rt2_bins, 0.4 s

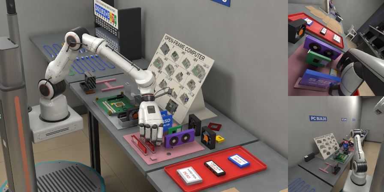R 290 -654 809, -1 -3 -100, -40 -91 3, 24, tips 24 35 155, 24 98 157, 9 62 105, -14 57 94, -30 56 84. Base. Camera -742 -2132 1888, 50 76 -42, 84 -55 0

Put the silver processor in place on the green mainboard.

0 128 128 125 128 128 128 209 128 128 128 128 128 128 128 128 128 128 128 128 128 128 128 128 128 128
